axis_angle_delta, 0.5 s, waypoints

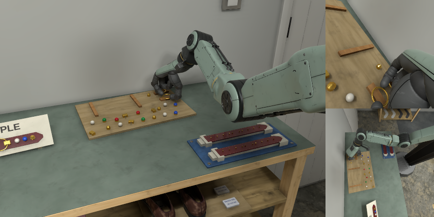R 798 -257 866, 0 0 -100, 98 18 0, 18, tips 22 30 129, 23 81 130, 8 53 83, -13 49 74. Base. Camera -10 431 1393, 68 -56 -48, -64 -77 -1

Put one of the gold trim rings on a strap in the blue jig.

position: -1.2 0.2 1.6; rotation: -0.55 -0.83 -0.02 0.3; gripper: 1.6; thumb: 0.0 0.2 -0.1; index: 0.0 -0.3 0.0; middle: 0.0 0.0 0.0; ring: 0.0 0.0 0.1
base: 0.0 0.0 0.1
